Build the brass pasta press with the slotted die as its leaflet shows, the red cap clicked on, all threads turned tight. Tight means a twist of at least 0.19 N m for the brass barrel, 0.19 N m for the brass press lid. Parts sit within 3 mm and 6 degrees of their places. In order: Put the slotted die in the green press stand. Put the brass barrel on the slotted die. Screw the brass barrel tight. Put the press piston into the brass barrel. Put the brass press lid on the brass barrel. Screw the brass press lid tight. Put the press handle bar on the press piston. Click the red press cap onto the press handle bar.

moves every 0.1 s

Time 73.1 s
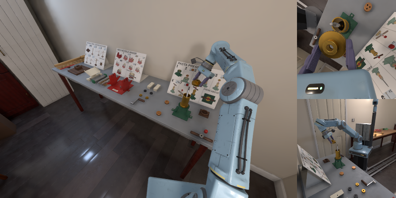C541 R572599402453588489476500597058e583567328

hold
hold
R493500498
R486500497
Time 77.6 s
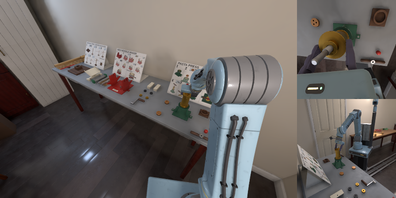C541 R570620390516588546595499468058e544536298

R498500496500523501500
R497500496500527501500
R496500495501530500500
R495500495501532500500
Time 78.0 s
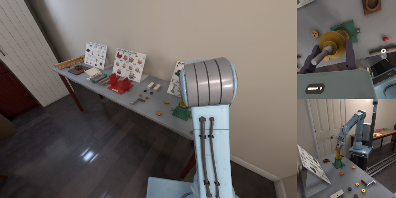C541 R569620388532588536576499435058e528540300

R494500495500536500500e454524516
R492500496500540500500e452532521
R490500497500543500500
R490500498500544499500e467539528
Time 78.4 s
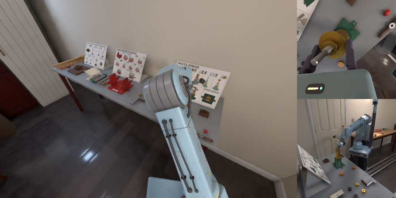C541 R566620385546588513528499404058e510552308

R490500500500543499500e475541531
R490500502500543499500
R490500503500540499500
R492500503500534499500
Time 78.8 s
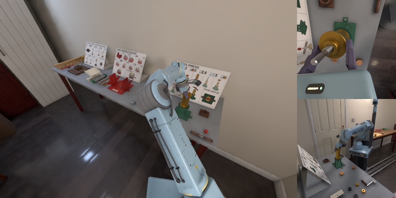C541 R561620385545588483466499406058e504566321

R494500503500526499500
R497500502500515499500
hold
hold
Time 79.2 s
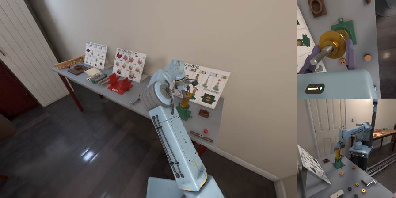C541 R560620386540588473444499417058e507570326

R500500500500500499510
R499500500501500500509
R499500499501498501500
R502500496501487501500
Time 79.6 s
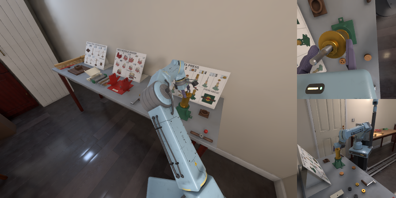C541 R559620386539588474445500417067e507570325

R505501495500475501500
R508500496500466500500
R511500498501461500500e495475473
R511500499501460500500e504471472
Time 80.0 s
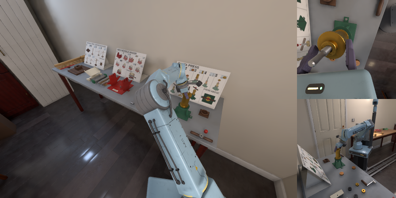C541 R563621384546589495489500401067e503562316

R512500501500459500500e512470474
R511501503500458500500e521469476
R511501504500458500500e530468478
R510500506501459500500e539469481
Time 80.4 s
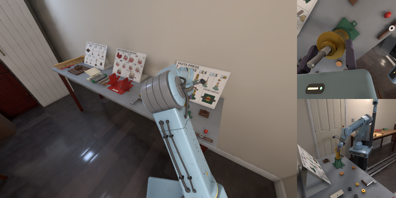C541 R567621386541589522548500412067e512549306

R508500508501460500500e546472484
R507500508500463500500e547478488
R505500508500466500500e546483492
R504500508501469500500
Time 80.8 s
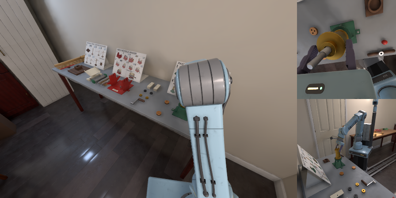C541 R570621389523588540587499451067e531539301

R503500508501470501500
R502500509500468501500
R502500509500468500500
R500500509500468500500
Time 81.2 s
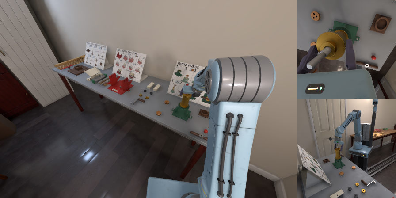C541 R571621392503588547600499495067e548537300

R498501510500465501500
R497501511499459501500
R495501512499453501500
R492502512500449501500
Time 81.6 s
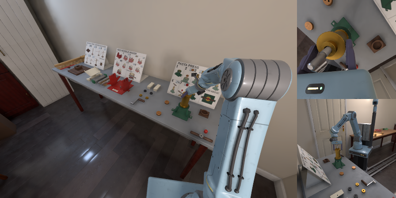C541 R570621397476589539585500553067e561541306

R489502511500445501500
R487502508500443500500
R485502506500442500500
R484502502499443500500
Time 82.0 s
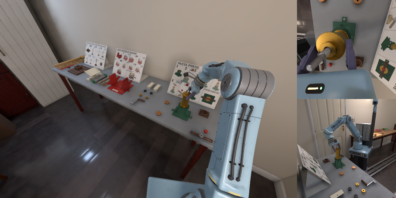C541 R564621400454588509517499598067e571553319

R485502498499445500500
R488502496499453500500
R493502495499466500481
R497501496499481500500
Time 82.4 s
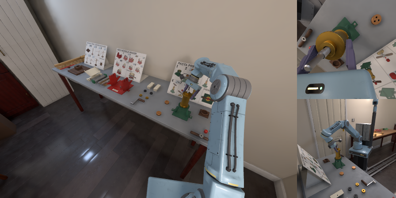C541 R559622399459588477451500587066e572565330

R499501498500495500500e503503501
R502500500500510500500
R505501502500523500500
R507501502500536500500
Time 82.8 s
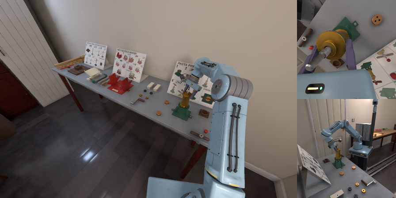C541 R560622399457588482460500592058e574563328

R510501502500545500500
R511501500500548500500
R511501499500549500500
R510501497499549501500
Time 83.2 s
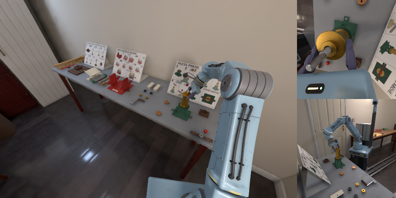C541 R565622400455588513527499596058e571551317

R509501495499548501500
R508501493499549500500
R507501492499549500500
R505501491500548501500
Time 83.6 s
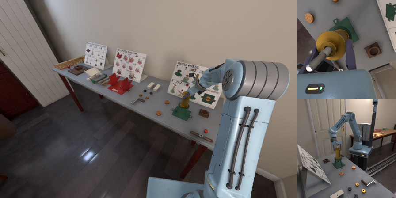C541 R569622397475588539584499555058e561541306

R503501490500545501500
R501500491500541501500
R500500492500537501500
R499500493500533501500
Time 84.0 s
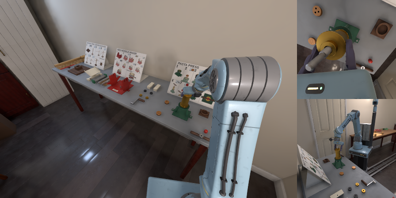C541 R571622392502588547600499498058e548537301

R498501493500533501500
R497501493500532501500
R497501494500532501500
R496501494500534501500
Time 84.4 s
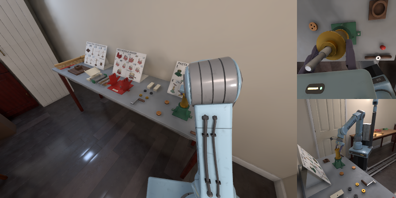C541 R570622389522588541588500453058e531540301

R494501494501537500500e454519510
R493501494501539500500
R492501495501541500500
R491500496500543500500
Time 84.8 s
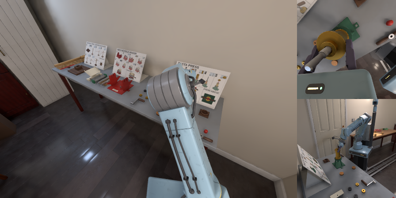C541 R567622386541588522548500412058e512550306

R491500497500542500500
R490500499500543499500e472543529
R491500500500539499500e479543529
R492500501500533499500
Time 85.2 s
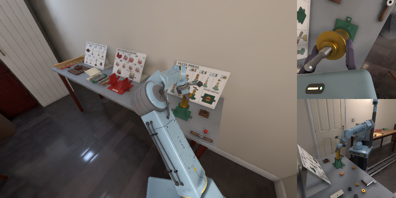C541 R563622385546588495490500401058e500566317

R495500501500521499500
R498500501500509499500
hold
R500500500
